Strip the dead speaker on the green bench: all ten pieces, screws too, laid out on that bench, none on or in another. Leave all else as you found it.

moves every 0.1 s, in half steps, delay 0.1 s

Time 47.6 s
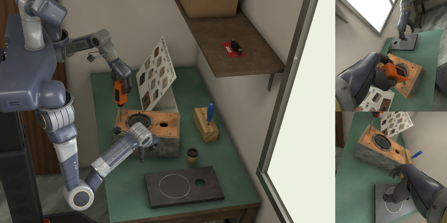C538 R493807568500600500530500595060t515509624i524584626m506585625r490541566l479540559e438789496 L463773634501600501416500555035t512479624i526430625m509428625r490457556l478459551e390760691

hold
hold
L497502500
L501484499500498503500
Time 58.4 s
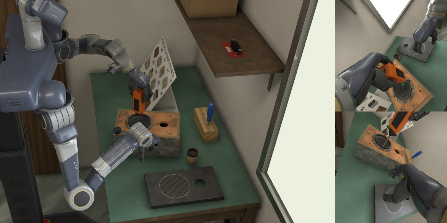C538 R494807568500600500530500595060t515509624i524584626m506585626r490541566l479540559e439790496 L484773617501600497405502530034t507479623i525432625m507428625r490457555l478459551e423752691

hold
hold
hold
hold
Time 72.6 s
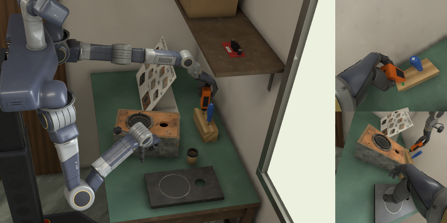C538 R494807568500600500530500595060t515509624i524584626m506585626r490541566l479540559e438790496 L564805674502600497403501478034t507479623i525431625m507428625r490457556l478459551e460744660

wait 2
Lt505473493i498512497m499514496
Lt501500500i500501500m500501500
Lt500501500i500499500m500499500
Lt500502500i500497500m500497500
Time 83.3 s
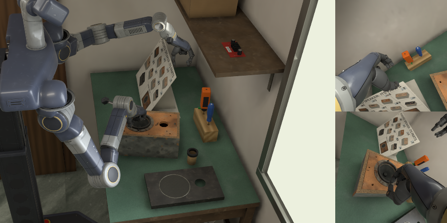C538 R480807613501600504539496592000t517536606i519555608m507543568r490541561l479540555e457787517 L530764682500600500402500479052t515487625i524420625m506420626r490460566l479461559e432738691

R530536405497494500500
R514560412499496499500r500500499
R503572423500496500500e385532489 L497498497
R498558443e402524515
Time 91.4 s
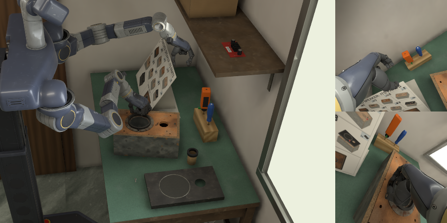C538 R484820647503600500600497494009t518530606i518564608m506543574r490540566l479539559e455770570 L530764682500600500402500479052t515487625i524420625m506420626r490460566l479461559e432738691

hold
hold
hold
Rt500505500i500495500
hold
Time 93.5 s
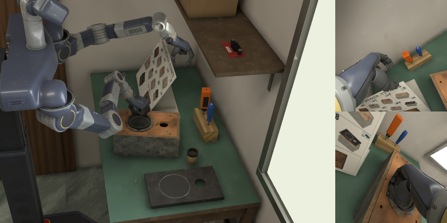C538 R485820648503600500600497496000t517535605i519555607m506544568r490541560l478540555e455771569 L530764682500600500402500479052t515487625i524420625m506420626r490460566l479461559e432738691

R497500497500492500500
R500500497500494500500i500498500
R500500497500496500500
R497498497500496500500t500502500
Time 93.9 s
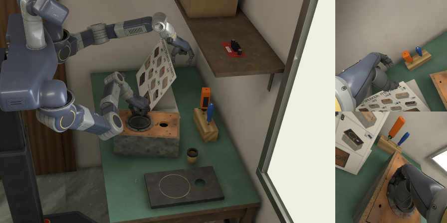C538 R485821648503600500600497501000t517536605i519554607m506544568r490541560l478540555e456771568 L530764682500600500402500479052t515487625i524420625m506420626r490460566l479461559e432738691

R497496497
R499494499
R499490499
R500488497i500498500
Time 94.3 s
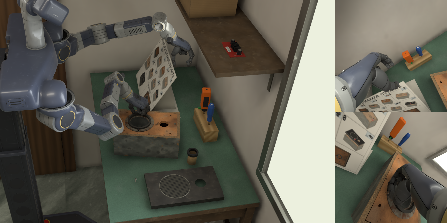C538 R484820648503600500600497503000t517537605i519554607m506544568r490541560l478540555e456772567 L530764682500600500402500479052t515487625i524420625m506420626r490460566l479461559e432738691

R500488497
R500490497t500502501i500498501m500499507r500499506l501499505
Rt500503501i500498500
Rt500504501i500498500r500500505l500499504
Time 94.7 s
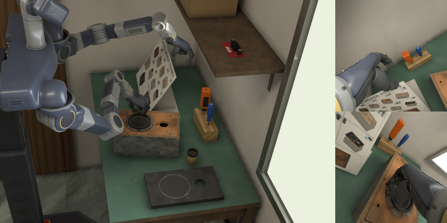C538 R485818648503600500600497503000t517538606i519553608m506543571r490540563l479539557e457771567 L530764682500600500402500479052t515487625i524420625m506420626r490460566l479461559e432738691

Rt500499501i500503500l500500501
R497492500t500490500i499512500
R494484503m500501500
R494484503
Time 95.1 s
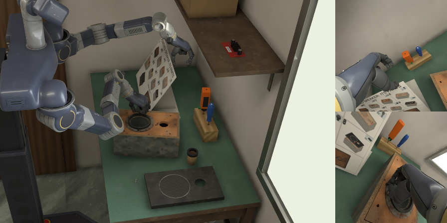C538 R484817648503600500600497503002t517535607i519559608m506543574r490540566l479539560e457771568 L530764682500600500402500479052t515487625i524420625m506420626r490460566l479461559e432738691

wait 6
R500500497
hold
hold
R499500499499498499500t500502500i500498500
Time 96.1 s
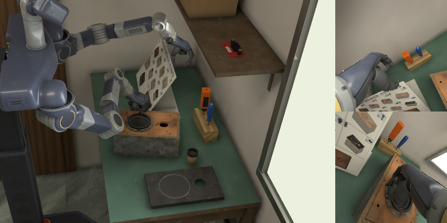C538 R484816648503600500600497503009t517530606i518564608m506544574r490540566l479539560e457770568 L530764682500600500402500479052t515487625i524420625m506420626r490460566l479461559e432738691

R498504496500494497500t500502499i500498499r500500499
R498508496501492499500t500503499i500497498m500500497r500500497l500500498
R498512496500492500500t500500499i500499499m500499500r500500499l501500500
R500514497500494500500t500501500i500498500m500500499r500500499l500500499
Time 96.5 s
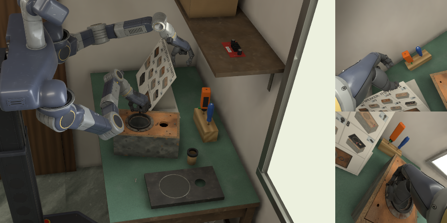C538 R484817648504600500600496506006t517532606i518562607m506544573r490540565l479539559e457771567 L530764682500600500402500479052t515487625i524420625m506420626r490460566l479461559e432738691

R500514497i500498500m500500498r500501498l500501498
R500510497t500501500m500500497r500500497l500500497
R498506496t500500501i500501501m500500502r500500502l500500501
R498502496t500499501m500500502r500500502
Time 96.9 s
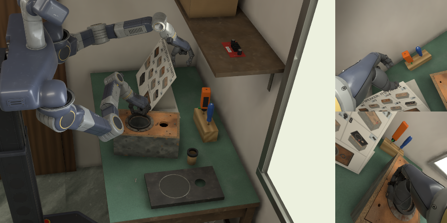C538 R485820648504600500600496509004t517533606i518560607m506543571r490541563l478540557e457772566 L530764682500600500402500479052t515487625i524420625m506420626r490460566l479461559e432738691

Rm500500502r500500502
Rm500500502r500500501l501500501
Rr500500501
Rt500503501i500496500
Rt500504501i500495500
Ri500495500
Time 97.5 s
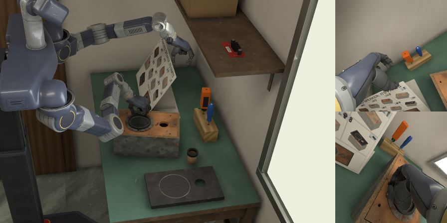C538 R485820648504600500600496509004t518533606i518561608m506543575r490540566l479539559e457772566 L530764682500600500402500479052t515487625i524420625m506420626r490460566l479461559e432738691

R499502499i501495500
Rt500501500i501495500
Rt500501500i501495500
R498502496500498500500t500497500i500499500
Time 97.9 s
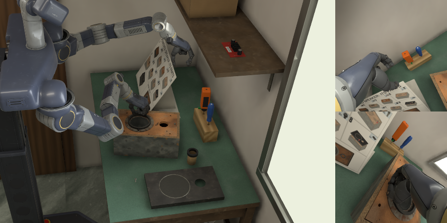C538 R484820648504600500600496509000t517537606i519555608m506543575r490540566l479539559e456772566 L530764682500600500402500479052t515487625i524420625m506420626r490460566l479461559e432738691

Rt500501498i500498498m500500498r500500499l500500499
Ri500498498m500500497r500500497l500500497
Rt500503499i500497499m500500497
Rm500500497r500500497
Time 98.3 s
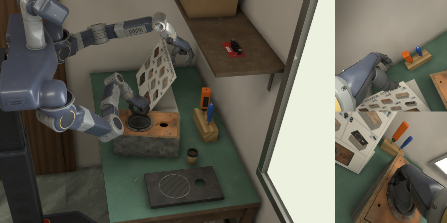C538 R485820648504600500599496510000t517536605i519554607m506543573r490540565l479539558e457773566 L530764682500600500402500479052t515487625i524420625m506420626r490460566l479461559e432738691

Rm500500497r500500497l501501498
Rt501503499m500500497l501501498
hold
Rm500500497r500501498l500500498
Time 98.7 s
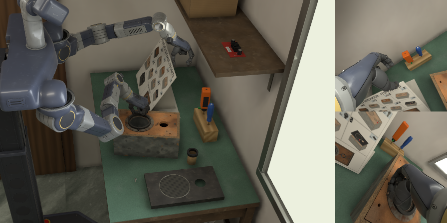C538 R485820648504600500599496510000t517536606i519553608m507543569r490540561l479540555e457773566 L530764682500600500402500479052t515487625i524420625m506420626r490460566l479461559e432738691

hold
hold
Rm500501498r500501499l500501499
hold
R497500497
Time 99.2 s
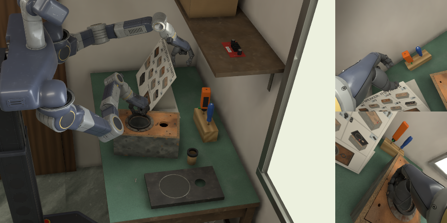C538 R485820648504600500599496510000t518536606i519553608m507544566r490541559l479541553e457773566 L530764682500600500402500479052t515487625i524420625m506420626r490460566l479461559e432738691

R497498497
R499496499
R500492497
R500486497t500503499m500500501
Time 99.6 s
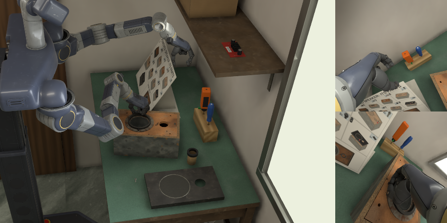C538 R484820648504600500599496510000t518536606i519553608m507544565r490542558l478541553e457772566 L530764682500600500402500479052t515487625i524420625m506420626r490460566l479461559e432738691

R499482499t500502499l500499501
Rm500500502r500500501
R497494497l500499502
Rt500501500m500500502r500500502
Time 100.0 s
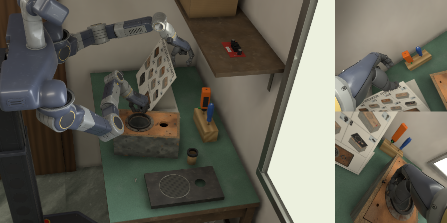C538 R484818648504600500599496510000t518538605i519551607m507544566r490542559l478540554e457772566 L530764682500600500402500479052t515487625i524420625m506420626r490460566l479461559e432738691

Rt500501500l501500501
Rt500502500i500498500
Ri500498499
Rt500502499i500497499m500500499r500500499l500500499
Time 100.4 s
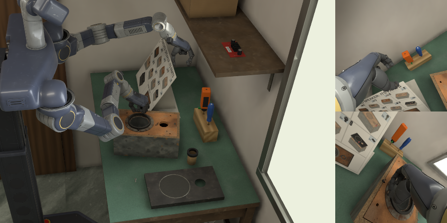C538 R484818648504600500599496510000t518538605i519551607m507544568r490542560l479540555e457772566 L530764682500600500402500479052t515487625i524420625m506420626r490460566l479461559e432738691

Rt500503499
R499498501500506500500t500502499i500499499
R497496509500516500500t500497501i499505500m500500502r499500502l500500502
R496494513500522500500t500492502i499511500r499500504l500499504
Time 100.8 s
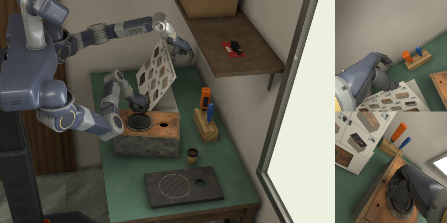C538 R484818649504600500600496506000t518539605i519551607m507544567r490542560l479540554e457772567 L530764682500600500402500479052t515487625i524420625m506420626r490460566l479461559e432738691

R498496514500524500500t500491501i499512500m500498505l500499503
R498496514500526500500r500500502l500500502
R498496511501526499500i499504501m499500505r500500502l500500502
R497500509501518499500
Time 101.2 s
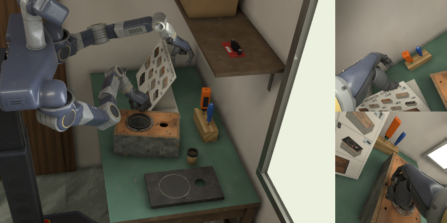C538 R484817652504600499599496488008t518530606i518563607m507542572r490541563l478539558e453766576 L530764682500600500402500479052t515487625i524420625m506420626r490460566l479461559e432738691

R499508501500508500500
R499512499r500499501l501500501
R499512499
R497512497
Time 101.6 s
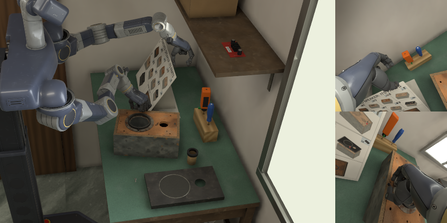C538 R484819654504600499598496482009t518530606i518564608m506543574r490541565l479539560e450762580 L530764682500600500402500479052t515487625i524420625m506420626r490460566l479461559e432738691

R498512496
R498510496
hold
hold
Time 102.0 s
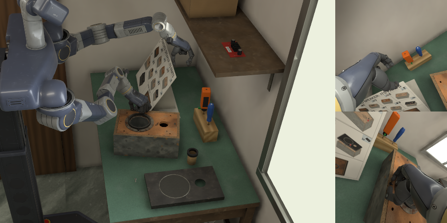C538 R484821654504600499598496482009t517530606i518564608m506543574r490541566l479539560e449763580 L530764682500600500402500479052t515487625i524420625m506420626r490460566l479461559e432738691

hold
Rt500505500i501495500
hold
Ri501495500
Ri500495500
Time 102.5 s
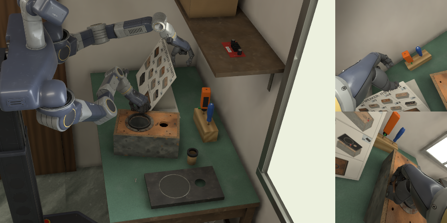C538 R484821654504600499598496482003t517534606i518560608m506543574r490541566l479539560e449763580 L530764682500600500402500479052t515487625i524420625m506420626r490460566l479461559e432738691

Ri500495500
Rt500501500i500495500
Rt500502500i500495500
Rt500499500i500499500
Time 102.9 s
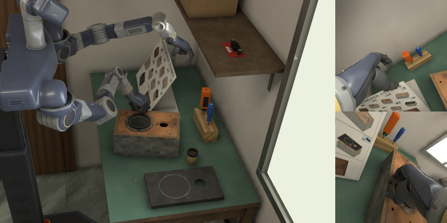C538 R484821654504600499598496482000t517535606i519556608m506543574r490541566l479539560e449763580 L530764682500600500402500479052t515487625i524420625m506420626r490460566l479461559e432738691

Rt500501499i500499499m500500497r500500498l500500498
Rr500500497
Rt501503499i501497499m500500497l501500497
Rm500500497r500500497
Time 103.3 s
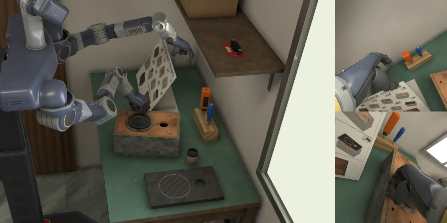C538 R484821654504600499598496482000t517535605i519555607m506544572r490541564l479539558e449763580 L530764682500600500402500479052t515487625i524420625m506420626r490460566l479461559e432738691

Rm500500497r500500497l501500498
Rm500500497l500500498
Rt500503499m500500497r500501498
hold
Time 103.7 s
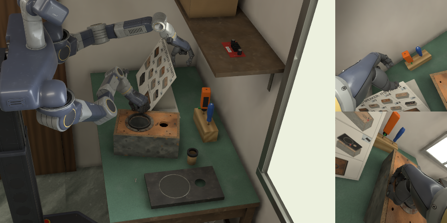C538 R484821653504600499598496482000t518535606i519555607m506544568r490540561l479539555e449763580 L530764682500600500402500479052t515487625i524420625m506420626r490460566l479461559e432738691

Rl500501499
hold
hold
hold
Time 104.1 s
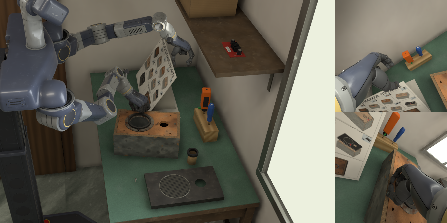C538 R484821653504600499598496482000t517536605i519555607m506544566r490541560l478540554e449763580 L530764682500600500402500479052t515487625i524420625m506420626r490460566l479461559e432738691

hold
hold
hold
R497498497
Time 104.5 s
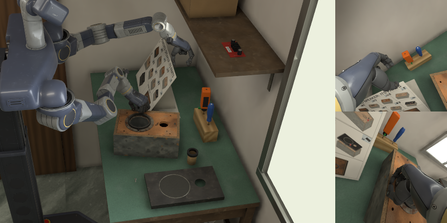C538 R484821653504600499598496482000t517536605i519555607m506544566r490541560l478540554e449763580 L530764682500600500402500479052t515487625i524420625m506420626r490460566l479461559e432738691

R497494497
R500492497
R500490497
R498486496
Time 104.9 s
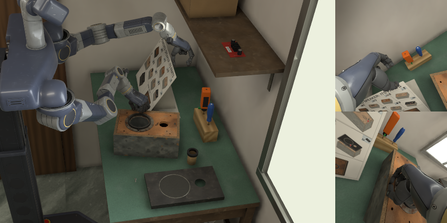C538 R484821654504600499598496482000t518536606i519555608m506544566r490541560l478540554e449763580 L530764682500600500402500479052t515487625i524420625m506420626r490460566l479461559e432738691

R498484496
R498484496
hold
hold
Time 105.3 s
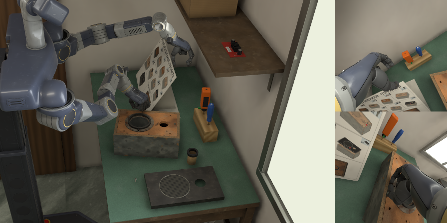C538 R484818653504600499598496482000t518536606i519554608m506544566r490541560l478540554e450762580 L530764682500600500402500479052t515487625i524420625m506420626r490460566l479461559e432738691

hold
R500484494
R507470487500502500500
R524472462
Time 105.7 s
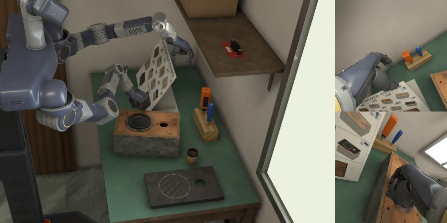C538 R484815653504600499598496482000t518536606i519554607m506544566r490541560l478540554e450762580 L530764682500600500402500479052t515487625i524420625m506420626r490460566l479461559e432738691

R540480439500502500500
R554480419
R563476408500504500500e547532426
R564478404e542526425
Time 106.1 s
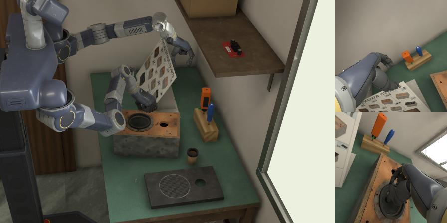C538 R494810640504600499598496480000t517536606i519554608m506544566r490541560l478540554e458768569 L530764682500600500402500479052t515487625i524420625m506420626r490460566l479461559e432738691

R564478407500504500500
R563476408500504500500
R560478406500504500500
R547488399499504499500
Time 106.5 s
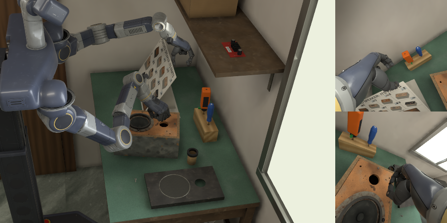C538 R509805620503600500597497477000t517536606i519554608m506544566r490541560l478540554e466774553 L530764682500600500402500479052t515487625i524420625m506420626r490460566l479461559e432738691

R529504396499504499500t502503499m500501500r500500499
R491528404500504500500e473542426
R456550418500504500500
R432562432
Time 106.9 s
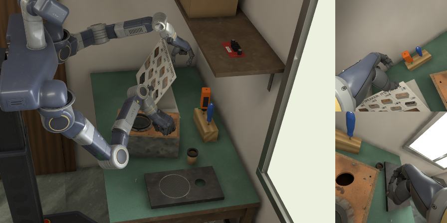C538 R512809599503600500597497474000t519536606i519555608m506544566r490541559l478540554e463782536 L530764682500600500402500479052t515487625i524420625m506420626r490460566l479461559e431738691

R425564439499502499500
R424566441497504500500
R424568441499504501500
R424566441500504500500
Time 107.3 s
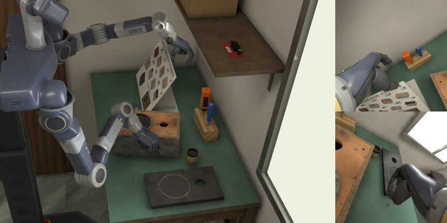C538 R496823585503600499596496472000t519536606i519555608m506544566r490541559l478540554e444793524 L530764682500600500402500479052t515487625i524420625m506420626r490460566l479461559e431738691

R426562445
R426562445500502500500
R426564445500502500500e329472514
R437560453499502499500e380466503
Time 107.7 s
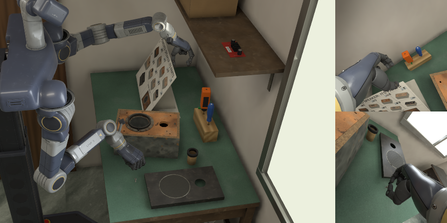C538 R480837574503600500595497470000t519536606i519555608m506544566r490541559l478540554e407796521 L530764682500600500402500479052t515487625i524420625m506420626r490460566l479461559e432738691

R453554462499502499500
R474550476
R488546489
R496534496
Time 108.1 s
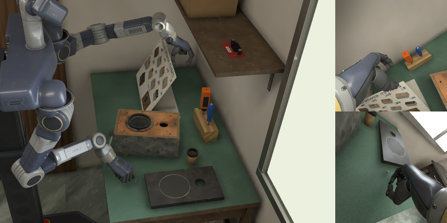C538 R472849567504600499595496470000t519536606i519555608m506544566r490541559l478540554e388790521 L530764682500600500402500479052t515487625i524420625m506420626r490460566l479461559e432738691

R499522499
R499510499
R499502499
hold
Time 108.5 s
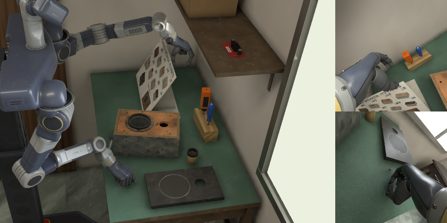C538 R472853567504600499595496470000t519536606i519555608m506544566r490541559l478540554e388791521 L530764682500600500402500479052t515487625i524420625m506420626r490460566l479461559e432738691

hold
Rt500501499i500498499
Rt500501500i500499500
Rt500499500i500501500
Rt500497500i500503500
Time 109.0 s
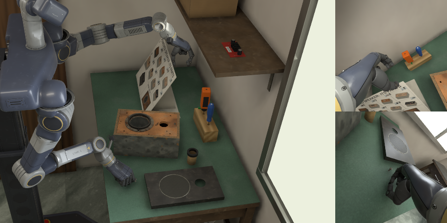C538 R472853567504600499595496470000t519536606i519555608m506544566r490541559l478540554e388791521 L530764682500600500402500479052t515487625i524420625m506420626r490460566l479461559e432738691

Rt500495501i500505500
Rt500494500i499508500m500499503r500500502l500500502
Rt499497500m500499505r500498503
Ri499504500m500500505r500498503
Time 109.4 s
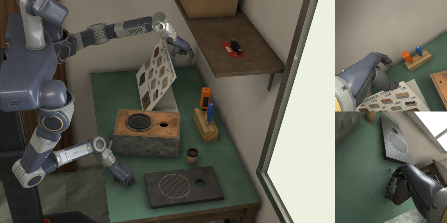C538 R472853567504600499595496470007t519531606i519561608m506544568r490541560l478540555e388791521 L530764682500600500402500479052t515487625i524420625m506420626r490460566l479461559e432738691

Rm500500504r500499503l500500502
Rm500500503
Rt499499500r500500502l500500502
Rr500500502
Rm500500501
Rr500501502l501500501
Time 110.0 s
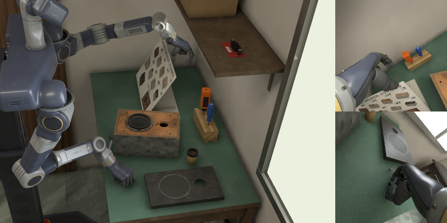C538 R472853567504600499595496470009t517530606i518564608m506543574r490540565l478540558e388791521 L530764682500600500402500479052t515487625i524420625m506420626r490460566l479461559e432738691

hold
R500490497l501499501
R501470499
R507450504
R523438513500496500500
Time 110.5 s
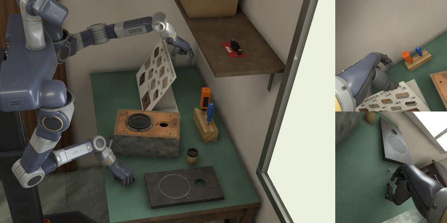C538 R472850567504600499595496470009t517530606i518564608m506543574r490540566l479539559e388790521 L530764682500600500402500479052t515487625i524420625m506420626r490460566l479461559e432738691

R541426524500494500500
R555416532500492500500
R561410534500492500500
R562408536501492501500
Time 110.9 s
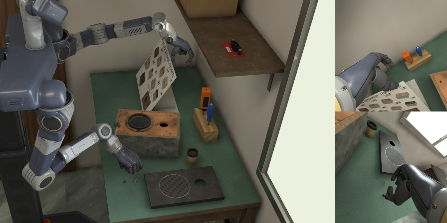C538 R480834572504600499596496473009t517530606i518564608m506543574r490540566l479539559e400795521 L530764682500600500402500479052t515487625i524420625m506420626r490460566l479461559e432738691

R561408537501492501500
R560408539499490501500
R546418553500488500500
R523440578501486501500
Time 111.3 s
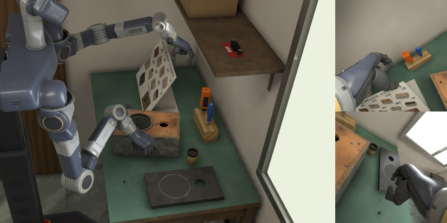C538 R494814581504600499598496480009t517530606i518564608m506543574r490540566l479539559e437795520 L530764682500600500402500479052t515487625i524420625m506420626r490460566l479461559e432738691

R494472595501486501500
R466506599500486500500
R450526593501486499500
R449532581501488499500
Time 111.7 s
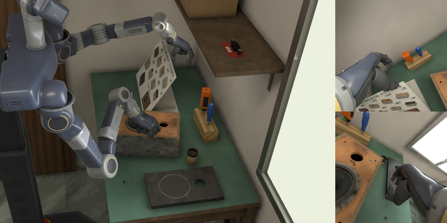C538 R494808600503600499599497490009t517530606i518564608m506543574r490540566l479539559e454788532 L530764682500600500402500479052t515487625i524420625m506420626r490460566l479461559e431738691

R459526565503490500500
R472518545503494500500
R483510525501496501500e508492518
R492504509
